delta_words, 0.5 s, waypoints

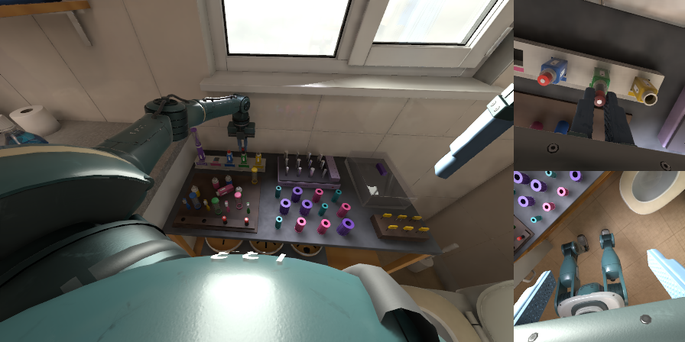R 267 137 105, 0 100 0, 85 0 -53, 110. L -63 498 616, 0 100 1, 100 1 -7, 13. Base. Head 32 47. Camera 604, 0 73 68, 100 0 0

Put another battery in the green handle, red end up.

L down 14 close 3 B500500500
